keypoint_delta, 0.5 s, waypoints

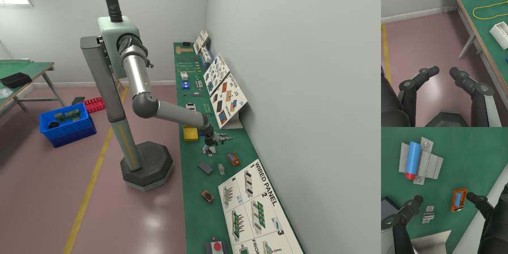R 191 795 636, 41 90 14, 77 -42 47, 78, tips 0 -48 145, 23 101 131, 0 47 147, -23 103 129. L -389 694 1570, 18 70 69, 96 1 -27, 17, tips 0 18 145, 23 -103 129, 0 -17 147, -23 -103 129. Base. Camera 879, 2 70 72, 100 -3 0

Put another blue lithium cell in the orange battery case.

R482497526508487432418541534t500500500i500502498m500500500r500499500 L500500500501500500501500500t500499500i500500501m500500500r500500500 B500500500
